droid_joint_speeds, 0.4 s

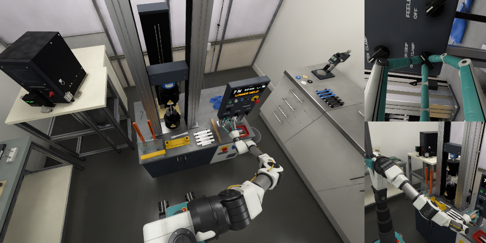R joints 21 62 -57 53 -117 -44 39, 648 -583 178, 100 -2 0, 1 37 -93, 13, tips 0 -13 198, 13 7 199, -9 4 198. Torso joints 433. Base. Head -15 57. Camera 48 -29 1245, 53 -14 -84, -26 -97 0

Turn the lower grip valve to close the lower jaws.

[0.00, 0.00, 0.00, 0.00, 0.00, 0.00, 0.00, 0.89, 0.000, -0.014, 0.001, 0.016, 0.010, 0.001, -0.015, 0.006, 0.001, 0.000, 0.000, 0.000, 0.000, 0.00, 0.00]
